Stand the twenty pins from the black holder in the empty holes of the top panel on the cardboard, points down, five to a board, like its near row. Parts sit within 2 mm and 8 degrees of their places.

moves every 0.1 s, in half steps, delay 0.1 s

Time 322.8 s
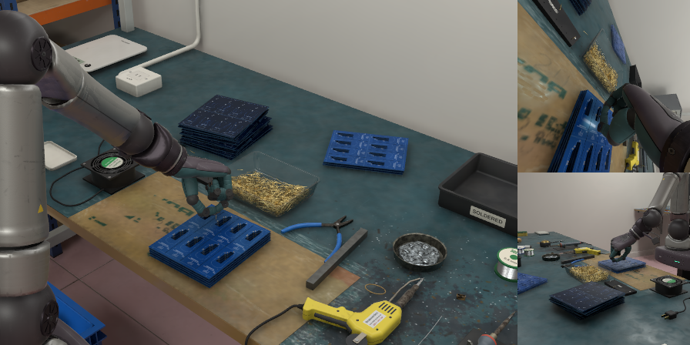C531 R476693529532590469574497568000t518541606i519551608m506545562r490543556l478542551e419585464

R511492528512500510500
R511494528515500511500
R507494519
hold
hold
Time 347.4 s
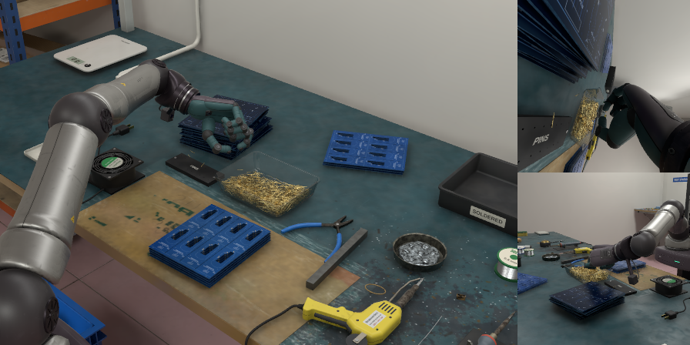C531 R481687577535558426592494538004t518533607i518561608m506543574r490540566l479539560e422638517

R476496505540520504500
R474500506539522502500
R474502506539522502500
R474504506540520504500
R476504505540520504500
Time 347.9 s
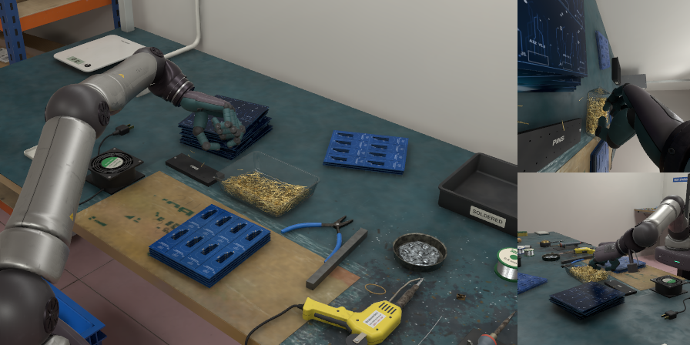C531 R476688580523579443597487520004t518533607i518561608m506543574r490540566l479539560e421633515

R477504502538520505500
R476508505538520505500
R477508502538520505500e504468483
R477510502540520504500e504464481
R479512502539522502500
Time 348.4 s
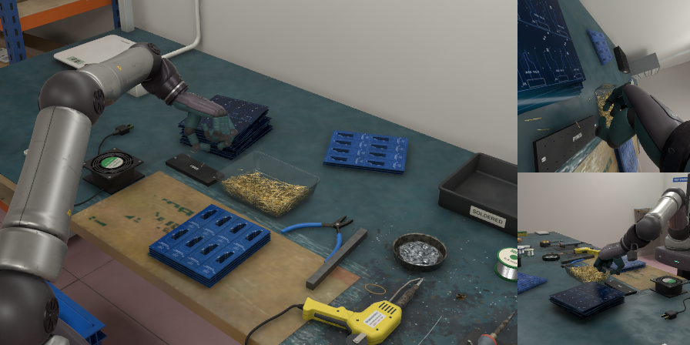C531 R470691582512594468599487499004t518533607i518561608m506543574r490540566l479539560e421625511

R479514502539520502500
R479516502538520505500
R481516501538520505500
R485520499538520505500
R486522497537520503500
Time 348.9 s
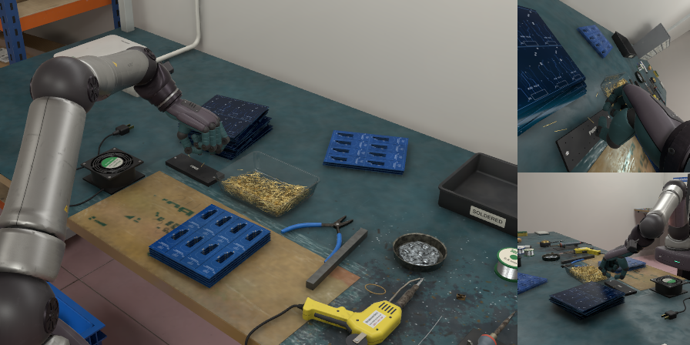C531 R465695584507600495598492481004t518533607i518561608m506543574r490540566l479539560e420617507

R490520497533518502500
R494516496529514502500
R497514497520510503500
R499510496514508503500
R499504496507504502500
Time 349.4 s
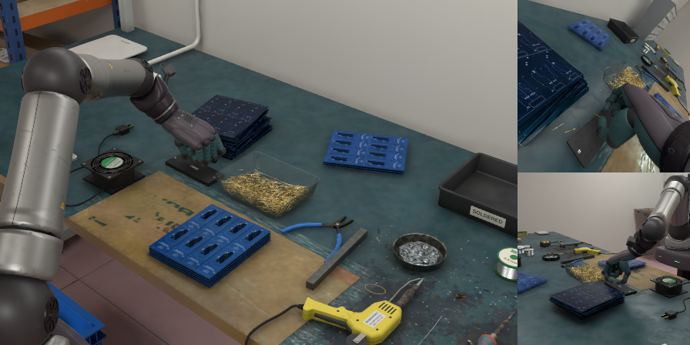C531 R464699585506599511596498471004t518533607i518561608m506543574r490540566l479539560e419613504

hold
R500498496502500499500
hold
hold
hold
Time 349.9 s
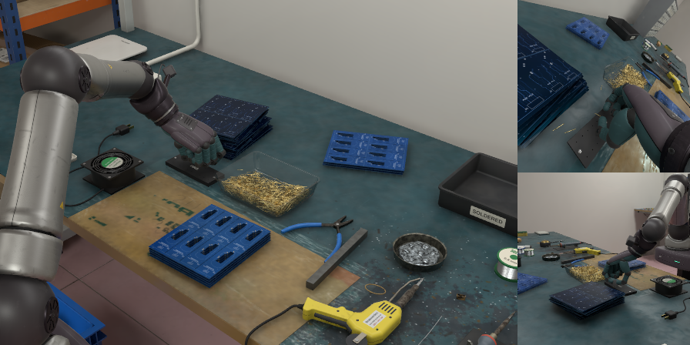C531 R464699584506599513596498471004t518533607i518561608m506543574r490540566l479539560e419613503

hold
R499504498
R500510500
R500514500
R501510497
R501504497
hold
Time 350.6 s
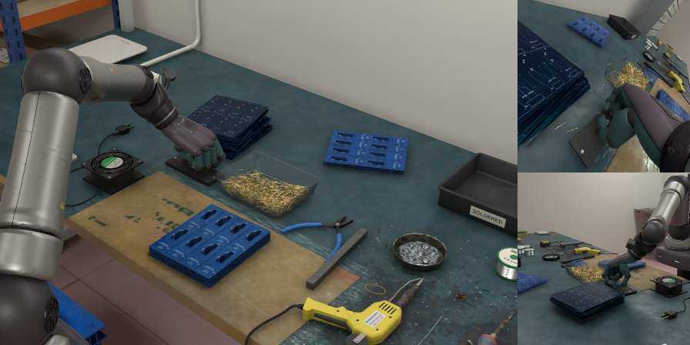C531 R464701585506599513596498471004t518533606i518561608m506543574r490540566l479539560e419614504

hold
hold
hold
Rt499500500
hold
R501500497
hold
hold
Rt500499500
hold
R500500496
hold
Ri499500500
R499500498
Rt500500501
hold
hold
hold
R501502497
hold
Rt500499501
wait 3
Rt500504501i501495500
Rt500504500
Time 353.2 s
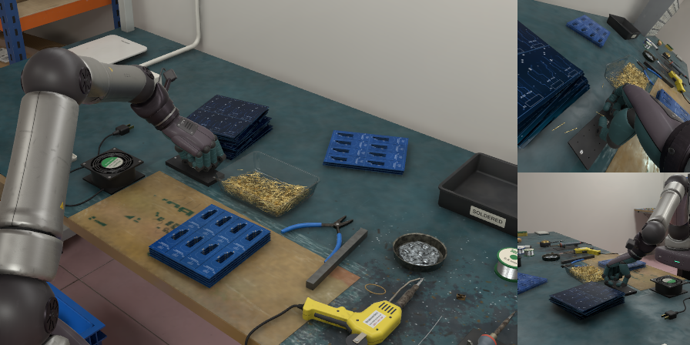C531 R464702584506599513596498471004t517533606i518561608m507543574r490540566l479539560e419614504

Ri501495500
Rt500500501i500495500
Rt500496500i500495500
Rt500498500i500499500
Rt500502499i500498499m500500498r500500498l500500499
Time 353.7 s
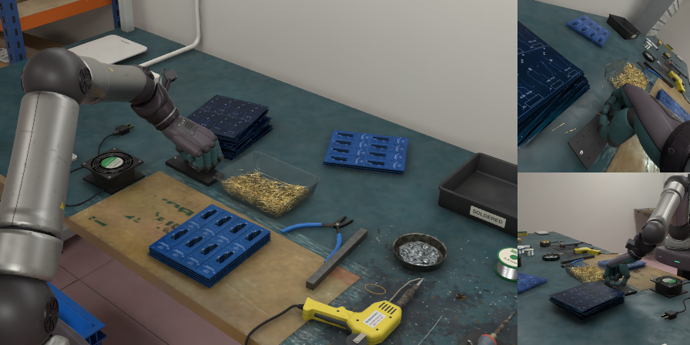C531 R464702584506599513596498471000t518535605i519552607m507543574r490540566l479539560e419614504

Rt501505499i501497498m500500497r500500497l500500497
Rm500500497
Rt500503499i500497499m500500497r500500497l501500497
Rt500503499m500500497r500500497
Rm500500497l501501498
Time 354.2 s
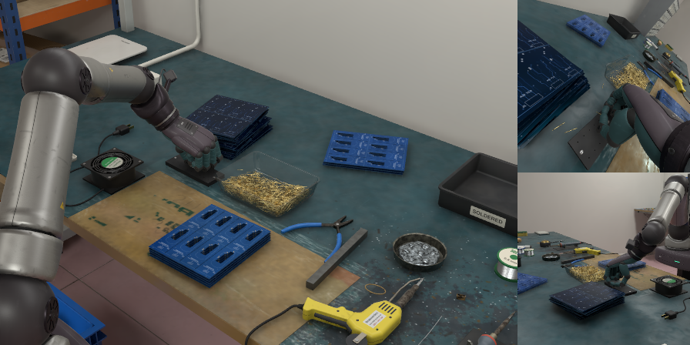C531 R464702584506599513596498471000t518539605i519550606m507543570r490540562l479539556e419614504

Ri500497499m500500497r500500497l500500498
Rt500503499m500500497l500500498
Rt500504499m500500497r500501497l500500498
Rm500500497l500501498
Rr500501498
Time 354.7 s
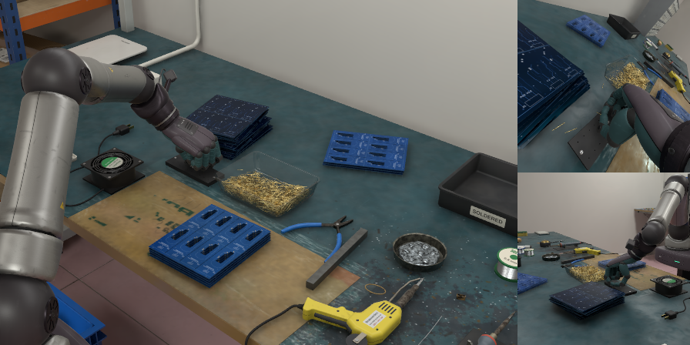C531 R464702584506599513596498471000t518539605i519550607m507544565r490541558l479540553e419614504

Rm500501498r499501498l500501499
Rl500501499
Rm500501499r499501499
Rr500502499l500501499
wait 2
R499496498
R499494498
R499490498i501496498
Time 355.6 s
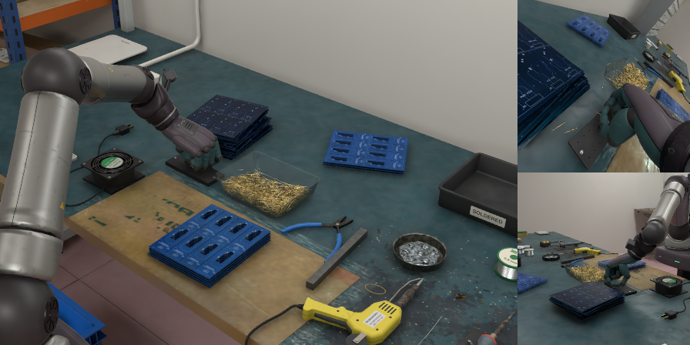C531 R464702584506599513596498471000t518539605i519550607m507545563r490543556l478542551e419614504

R501486497
R501488497t501504498
hold
hold
hold
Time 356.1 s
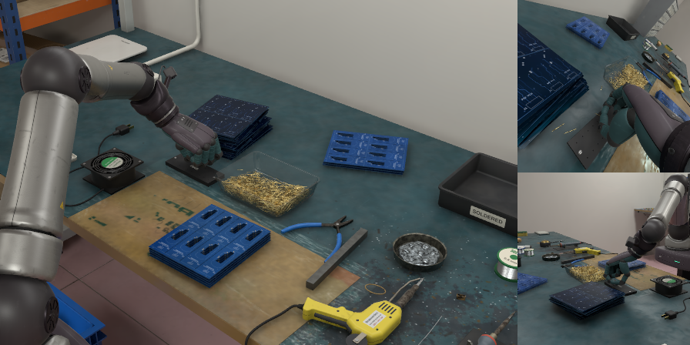C531 R464700584506599513596498471000t518539606i520550607m507545563r490543556l478542551e419613504

Ri500497498
Rt500501499i499501499m500499503r500499502l500499501
Rt500497500i499507500m500498507r500499505l501498505
Rt500493501i499511501m500499506r500497509l501497507
Rt500494501i499509501m499500508l501498507
Ri499505501
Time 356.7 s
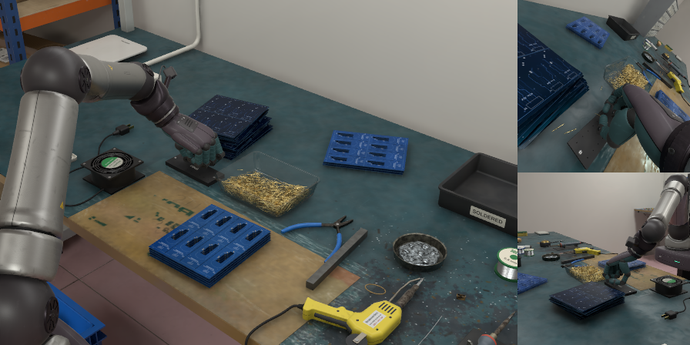C531 R464700584506599513596498471003t518534606i518560608m507543570r490540564l479539557e419613504

Rr500500502
hold
Rr500500501
R499502498
R500504500
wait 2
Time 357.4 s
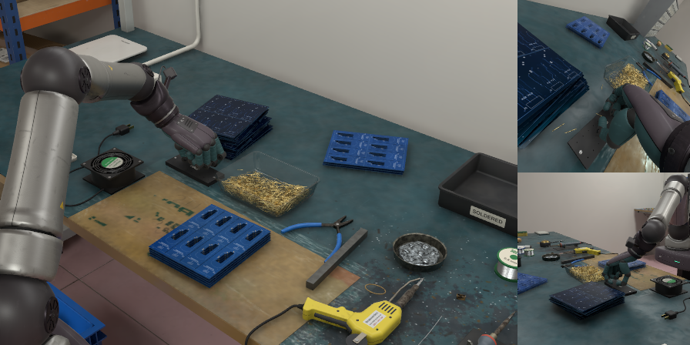C531 R464701585506599513596498471005t518533606i518562608m506543574r490540566l479539559e419613504

R499500498
hold
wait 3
R500500496
R500502496
hold
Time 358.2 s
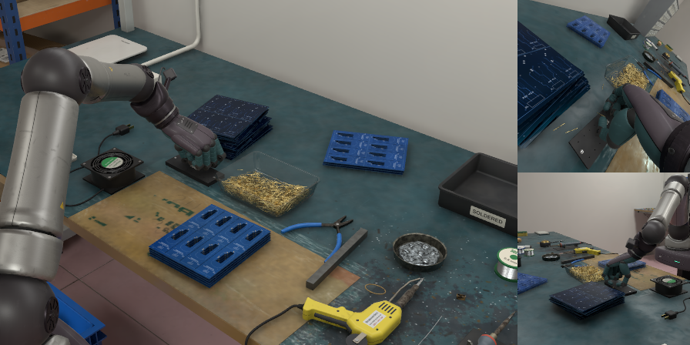C531 R464701585506599513596498471005t518533606i518562608m506543574r490540566l479539559e419614504

hold
hold
hold
hold
Ri500499500
R499500498
hold
hold
hold
hold
Rt500500501
hold
hold
Ri500499499
hold
hold
hold
Ri500500501
R501502497
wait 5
Rt500504501i501495500
Rt500504500
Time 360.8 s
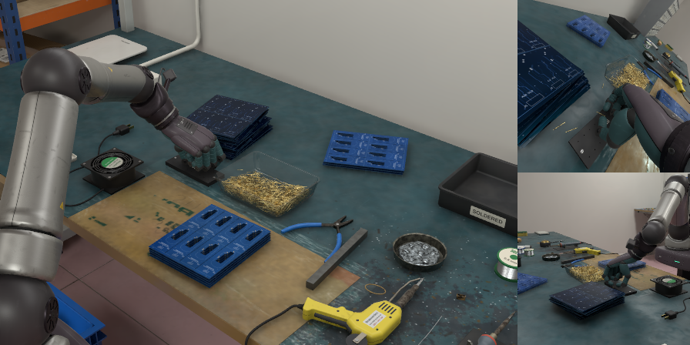C531 R464701585506599513596498471001t518535606i519558608m506543574r490540566l479539559e419614504

Ri500495500
Ri500495500
Rt500501500i500495500
Rt500502500
hold
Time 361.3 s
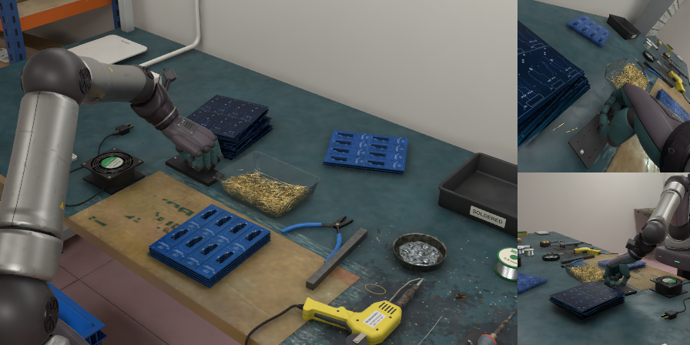C531 R464702585506599513596498471000t518538606i519552608m506543574r490540566l479539559e419614504

Rt500503501
Rt500501499i500497499
Rt501507496i502492495m500500498r500500498l500501498
Rt502512492i503487491m500500497r500500497l501500497
Rt502514492i503487491m500500497l501500497
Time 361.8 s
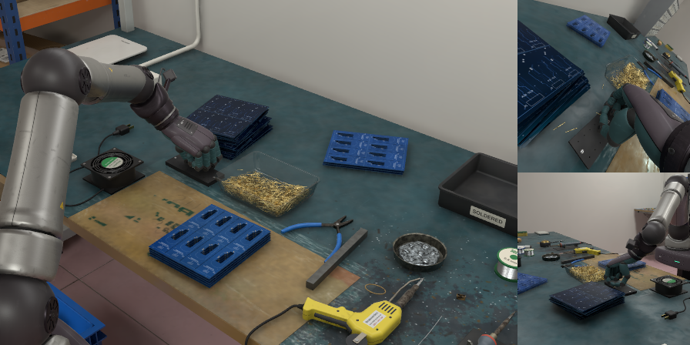C531 R464702585506599513596498471000t518540605i520550607m506543572r490540564l479539558e419614504

Rm500500497r500500497l501501497
Rt501510495i502491495m500500497r500500497l500500498
Rt500507497i501493497m500500497l500500498
Rt500504498i501496498r500501498l500501499
Rt500503498i500497498m500501500r500501499l500501500
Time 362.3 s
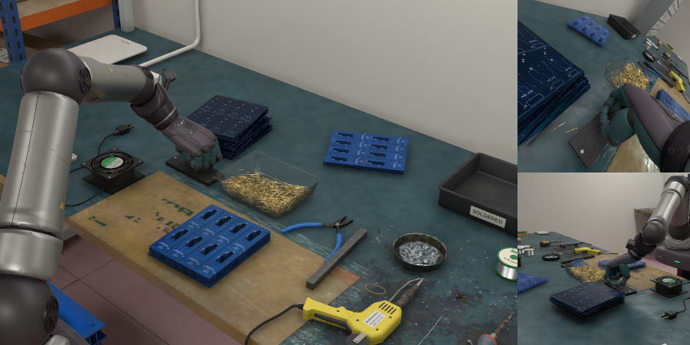C531 R464702585506599513596498471000t518540606i521549607m506543567r490540560l479540554e419614504

Rr500501501l500500501
Rm500500502l500500502
hold
Rt501503499r500500501
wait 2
R501496497
R501492497
R501484497
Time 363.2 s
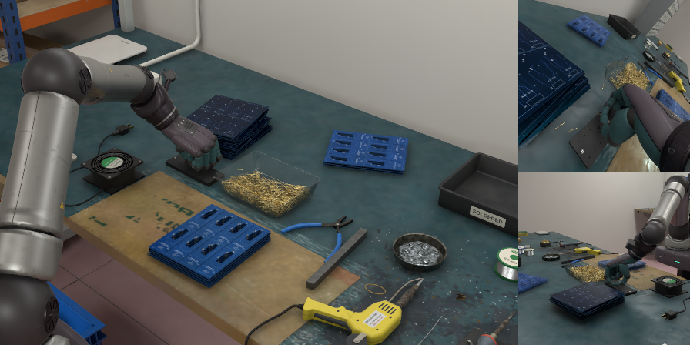C531 R464702585506599513596498471000t517540606i520550607m506543569r490541562l478540556e419614504

R501480497
R499482498
Rm500501500r500500499l500500499
R499496498m500501499
hold
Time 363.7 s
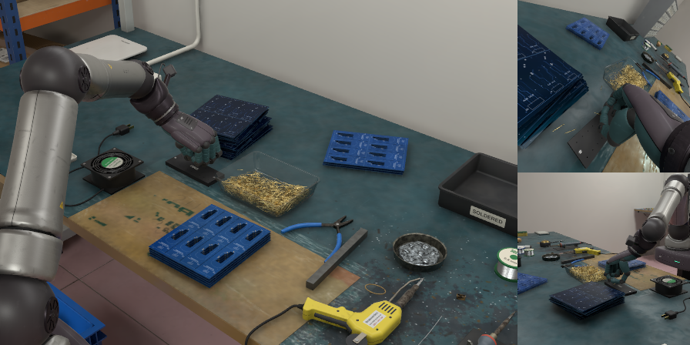C531 R464699585506599513596498471000t517540606i519550607m506544569r490541561l478540555e419613503

hold
R503498492494488502500
R506496489490478502500
R507494484486468503500
R505494485484466504500
R505496485484466502500
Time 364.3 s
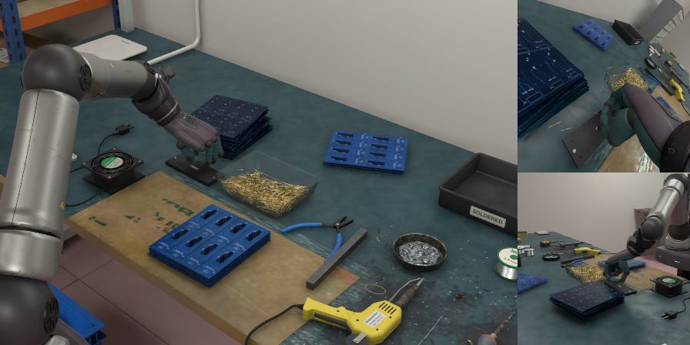C531 R465699583503600508599498483000t517540606i519550607m506544568r490541561l478540555e420610501

R508496486483468500500
R508496486485468499500
R506494487485466499500
R506496487485466499500
R506494487485468499500
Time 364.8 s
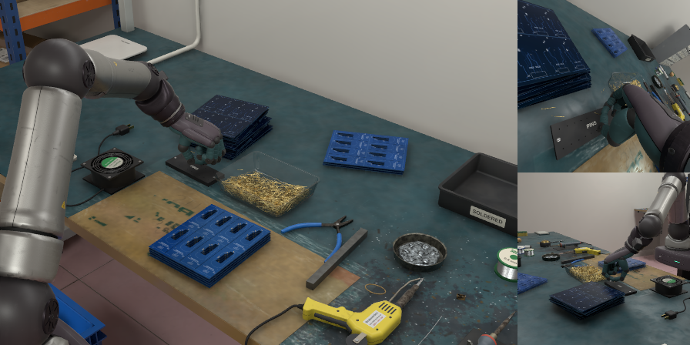C531 R466698580502600496600498509000t517540606i519550607m506544568r490541561l478540555e423607498

R505496490489478500500
hold
hold
hold
hold
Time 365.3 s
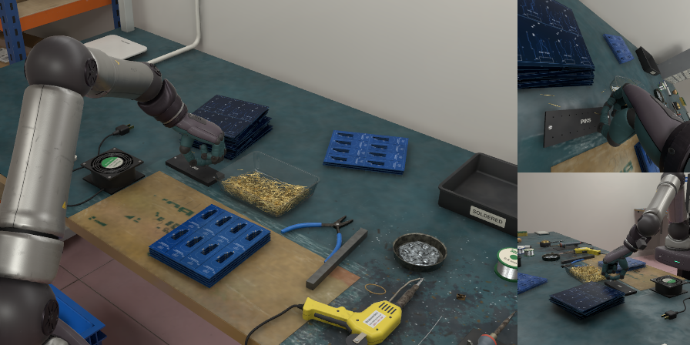C531 R467698578503599490598499521000t517540606i519550607m506544568r490541561l478540555e424606497

R502496495495486498500
R505496490490472495500
R506494487485460495500
R506494487484458493500
R506494487484458493500
R505494490484458491500
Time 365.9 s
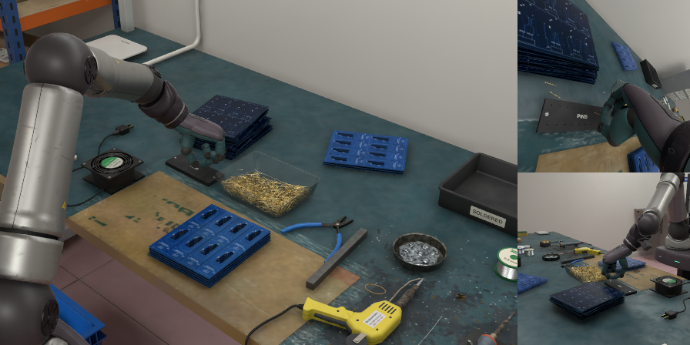C531 R468697576510598483590498543000t517540606i519550607m506544568r490541561l478540555e425603494

R503496490484458491500
R503496492486458491500
R502496493488458490500
R502496493487458488500e509488484
R500498494489458487500
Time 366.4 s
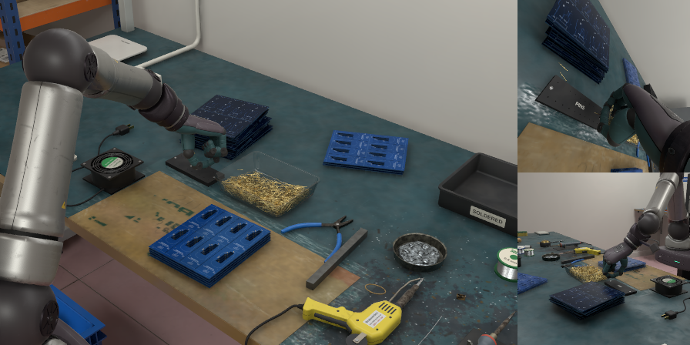C531 R469696575524594477572499569000t517540606i519550607m506544568r490541561l478540555e426600490

R500498494489458487500
R500498494491458487500
R500498496491458487500
R499500496492458484500
R499498496494458483500
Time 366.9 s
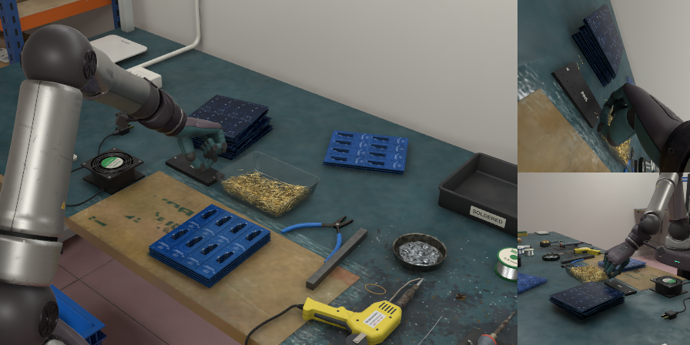C531 R470696574540589479546500589000t517540606i519550607m506544568r490541561l478540555e426598487

R497500497494458483500
R497500499496458484500
R497500499496458484500
R497500499498458484500
R496502500497458482500
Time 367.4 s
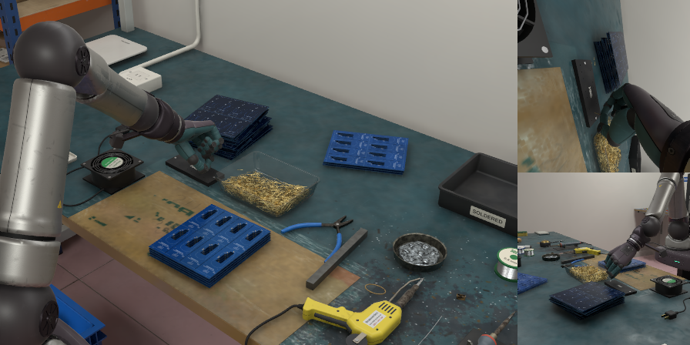C531 R470696575556582491516500599000t517540606i519550607m506544568r490541561l478540555e424596484

R496502500500462483500
R495502498499474487500
R497500497500486496500
hold
hold
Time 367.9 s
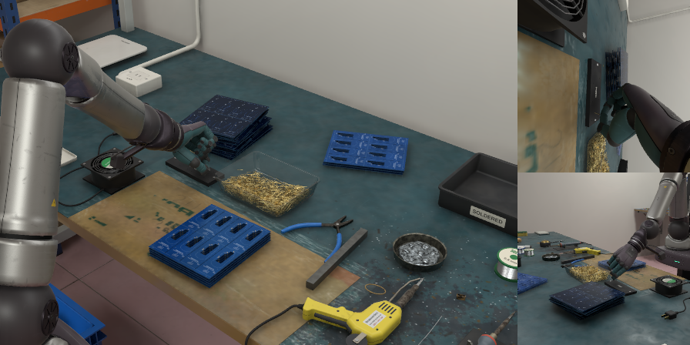C531 R469696575564577504494500600000t517540606i519550607m506544568r490541561l478540555e421595483

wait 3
R499500498
R499502498
hold
R501500497
hold
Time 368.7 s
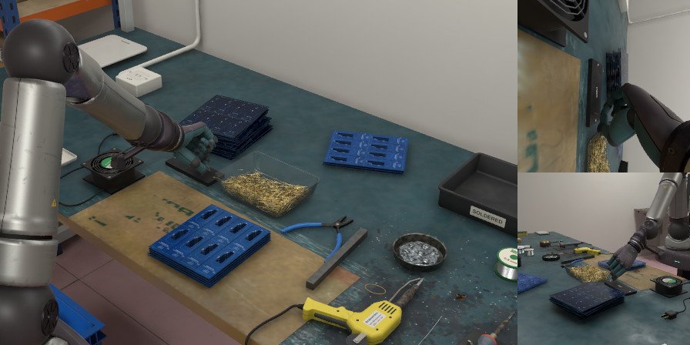C531 R469697575564577504494500600000t517540606i519550607m506544568r490541561l478540555e421595484

hold
hold
hold
R499500498
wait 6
R501500497
hold
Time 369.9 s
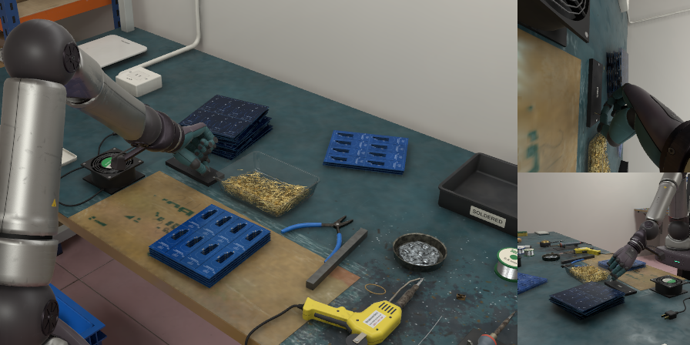C531 R469697576564577504494500600000t517540606i519550607m506544568r490541561l478540555e421595484

hold
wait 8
R499500498
hold
hold
hold
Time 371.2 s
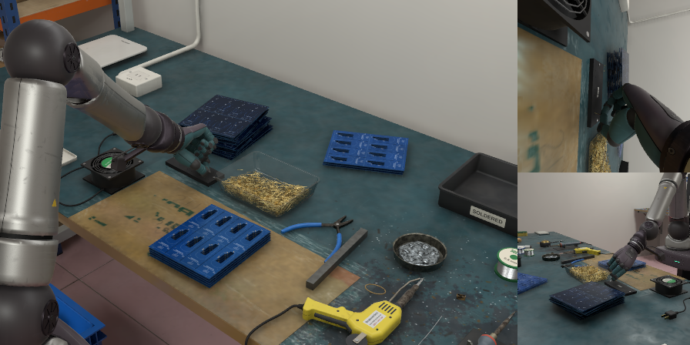C531 R469697576564577504494500600000t517540606i519550607m506544568r490541561l478540555e422595484

hold
hold
hold
hold
hold
hold
hold
R501500497
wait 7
R499500498
hold
hold
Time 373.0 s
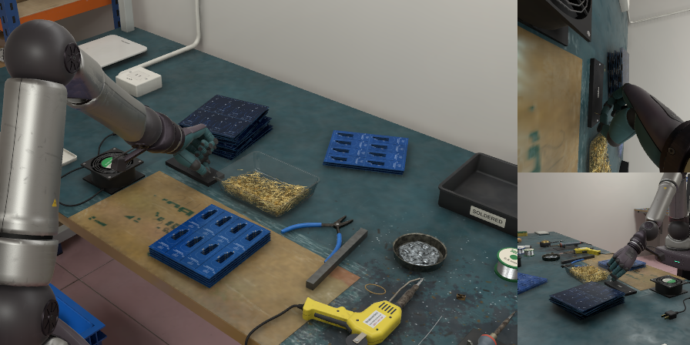C531 R469698576564577504494500600000t517540606i519550607m506544568r490541561l478540555e422596484

hold
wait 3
R501500497
hold
hold
hold
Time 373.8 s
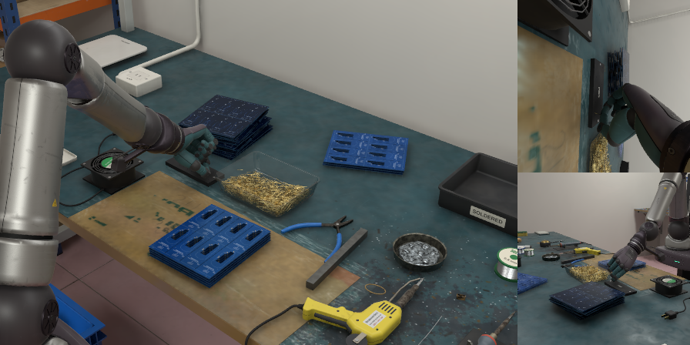C531 R469698576564577504494500600000t517540606i519550607m506544568r490541561l478540555e422596484

hold
hold
R499496498
R499494496501500497500
R499494496501500487500
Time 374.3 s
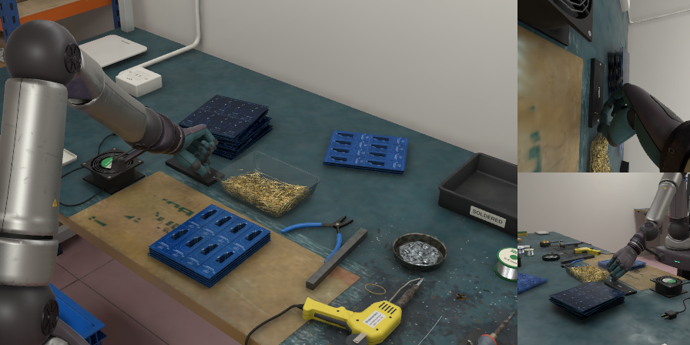C531 R469698576564577504494500600000t517540606i519550607m506544568r490541561l478540555e422596484

R499494496503498473500
R497496497503498464500
R497496497506498459500
R497496497506498459500
R497496497505498462500
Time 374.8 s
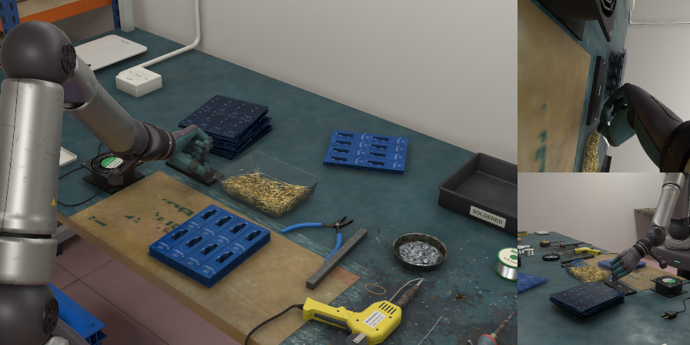C531 R470697575581559506493499600000t517540606i519550607m506544568r490541561l478540555e419597487

R497496499504498473500
hold
hold
Rt500503498r499500499
hold
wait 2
